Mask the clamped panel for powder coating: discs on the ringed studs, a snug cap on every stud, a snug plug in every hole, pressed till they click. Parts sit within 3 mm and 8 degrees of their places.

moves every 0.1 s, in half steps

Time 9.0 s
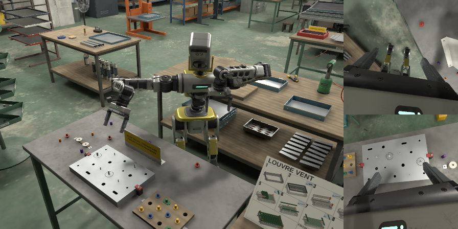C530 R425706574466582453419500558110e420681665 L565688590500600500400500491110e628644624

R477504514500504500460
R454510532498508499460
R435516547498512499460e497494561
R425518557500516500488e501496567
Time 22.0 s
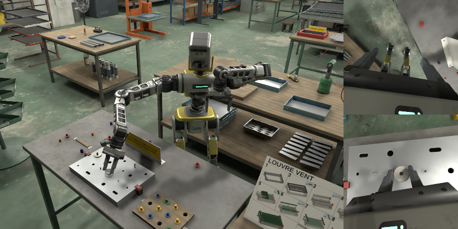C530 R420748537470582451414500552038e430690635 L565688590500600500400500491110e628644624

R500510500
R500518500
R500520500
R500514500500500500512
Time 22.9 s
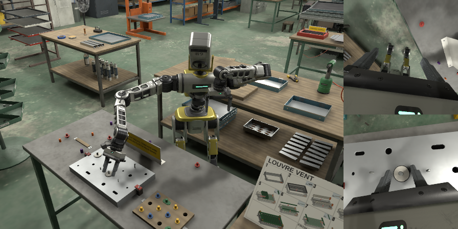C530 R420752538470582451414500552050e430692635 L565688590500600500400500491110e628644624

R495444503500502500487
R477442520499508502500
R459454538496516502500
R439468556496520502500
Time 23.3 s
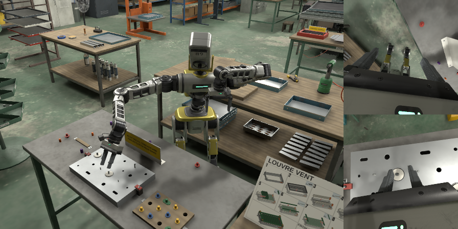C530 R417742540468581452417500555037e427688640 L565688590500600500400500491110e628644624

R426480568497522503500
R419490573497524503500
R418494574496526505500
R419496575496524505500
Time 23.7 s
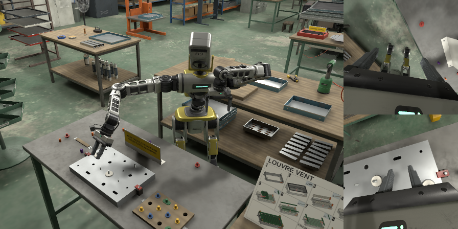C530 R399738557456579456429500571037e422686653 L565688590500600500400500491110e628644624

R419498575497524503500
R419500573497524503500
R419500573496524505500
R419502575496526505500
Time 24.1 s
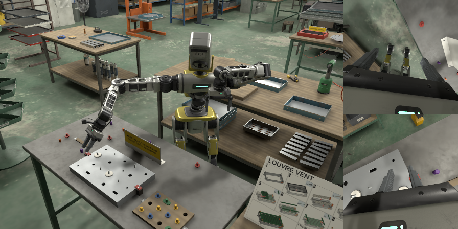C530 R381738573447576463443500582037e420683664 L565688590500600500400500491110e628644624

R419504575498526506500
R419506575499524504500e497496531
R420508574499524504500e497498531
R420508574498524506500e499498523
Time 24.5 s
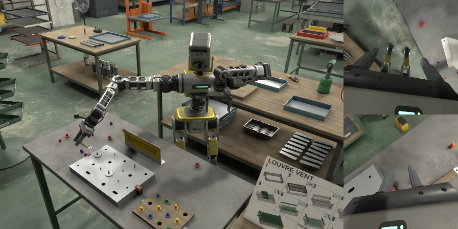C530 R363739590438574473459500591037e419682672 L565688590500600500400500491110e628644624

R420510574498524506500e500496518
R419512575499524504500e500500513
R420514574499524504500
R420518574499526504500
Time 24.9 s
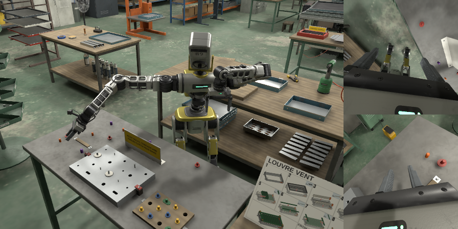C530 R346741606432571483477500597037e419682674 L565688590500600500400500491110e628644624

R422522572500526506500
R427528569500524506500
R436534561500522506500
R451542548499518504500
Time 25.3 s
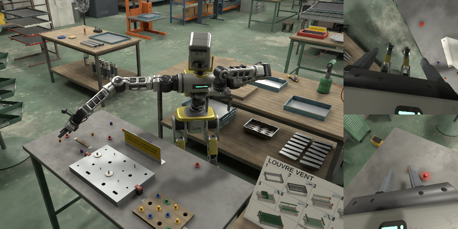C530 R330747621427568496495500600037e419684669 L565688590500600500400500491110e628644624

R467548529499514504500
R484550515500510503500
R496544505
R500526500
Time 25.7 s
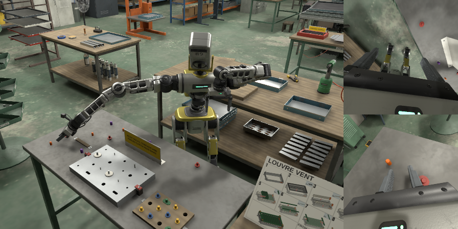C530 R325757625426567501502500600037e421689659 L565688590500600500400500491110e628644624

hold
R501502498
hold
R500496500
R499466502
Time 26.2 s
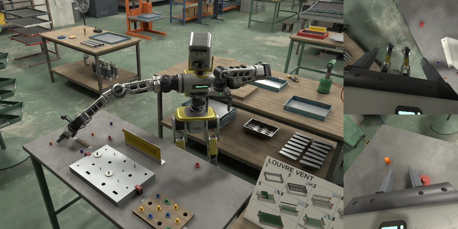C530 R325759625426567502502500600037e421690658 L565688590500600500400500491110e628644624

R500434500
R502420501
R500426500
R499454502
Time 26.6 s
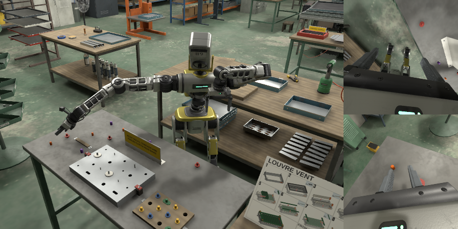C530 R325745625426567502502500600037e419684667 L565688590500600500400500491110e628644624

hold
R498500499
hold
hold
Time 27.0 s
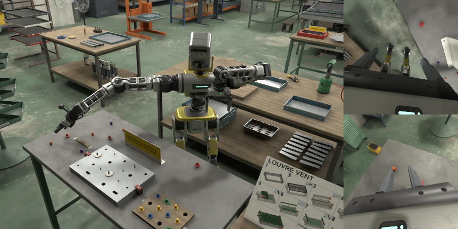C530 R325741625426567502502500600037e419684668 L565688590500600500400500491110e628644624

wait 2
B500500503
B500500512
B500500524
R503500497 B500500537
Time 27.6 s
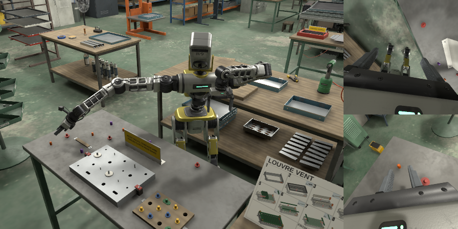C530 R327741617426567499499500600037e420684663 L569688591500600500401500488110e631644627

L503500500 B500500549
R503498497 B500500558
R503498497 B500500565
R501500498500498500500 B500500571
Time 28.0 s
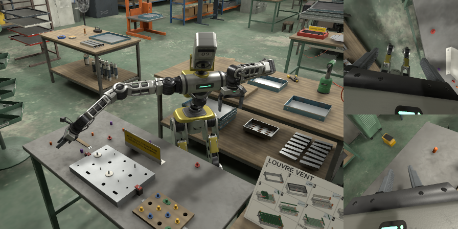C530 R343741581427567486482500598037e427684642 L585688596500600500404500471110e640644641

B500500575
R500500500 L502500501 B500500576
B500500575
B500500571
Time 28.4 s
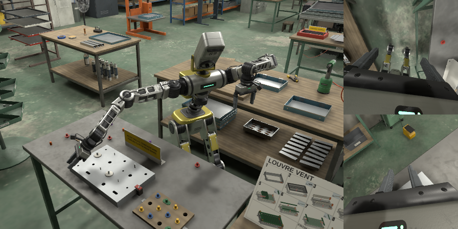C530 R374741537432567470459500591037e441684616 L606688607500600500413500450110e649644664

B500500565
B500500557
R499500502 L498500499 B500500548
B500500537
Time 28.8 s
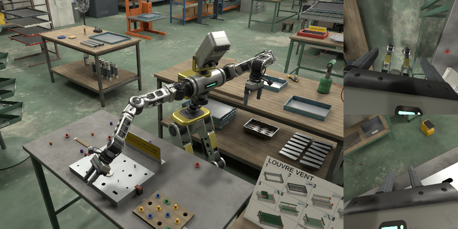C530 R404741508439567458444500583037e455684598 L620688619500600500423500436110e652644682

R496500502 B500500525
R496500502 B500500512
R495500503500502500500 L498500499 B495500503
B482500499
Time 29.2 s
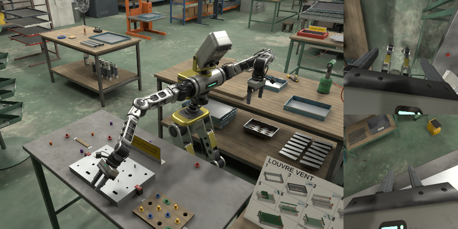C530 R411741502440567456440500580037e459684594 L623688622500600500427500432110e652644688

R499500502 B467500499
B454500500
B446500500
B442500500
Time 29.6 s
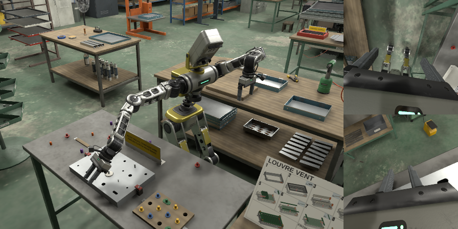C530 R399741516440567456441500580037e447684608 L610688635500600500427500432110e639644701

B445500500
B452500500
B463500500
B478500500
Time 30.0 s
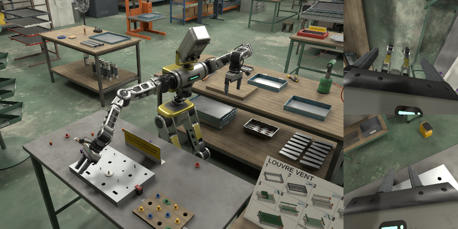C530 R384741532440567456441500580037e432684623 L595688652500600500426500432110e625644716

B492500499
B500500489
B502500474
R495500503 L496500499 B501500457
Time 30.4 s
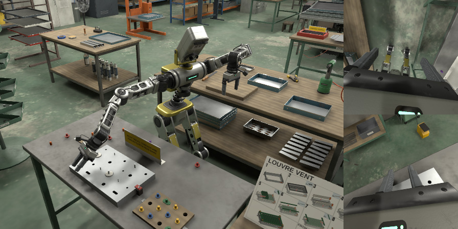C530 R377741538439567458443500582037e428684628 L592688650500600500424500435110e623644714

B500500445
R496500502 B500500436
R499500502 B500500432
B499500432
